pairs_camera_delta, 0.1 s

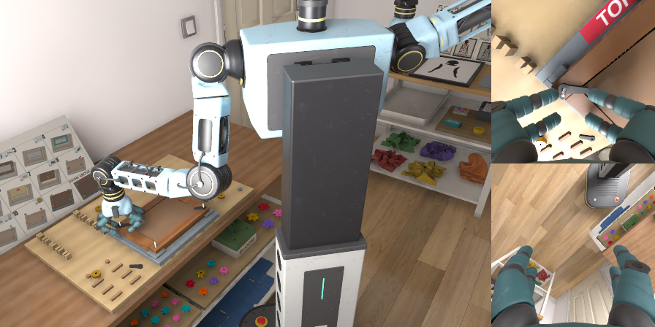R 481 -331 1339, 4 84 55, -99 11 -10, 112, tips 19 -66 131, 19 66 131, -19 66 131, -19 -66 131. L -366 204 1270, 4 83 55, 98 -13 13, 33, tips 19 25 109, 19 -25 109, -19 -24 108, -19 24 108. Base. Camera 904, -4 -83 -55

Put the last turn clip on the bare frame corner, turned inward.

R: position x=+0 y=+0 z=+0 thumb thumb_x=+0 thumb_y=+0 thumb_z=+0 index index_x=+0 index_y=+0 index_z=+0 middle middle_x=+0 middle_y=+0 middle_z=+0 ring ring_x=+0 ring_y=+0 ring_z=+0 | L: position x=+1 y=-10 z=-10 rotation rx=+0.0 ry=+0.8 rz=+0.6 grip=+1 thumb thumb_x=+0 thumb_y=+0 thumb_z=+0 index index_x=+0 index_y=+0 index_z=+0 middle middle_x=+0 middle_y=-2 middle_z=+1 ring ring_x=+0 ring_y=+2 ring_z=+1 | base forward=+0 left=+0 turn_left=+0.0
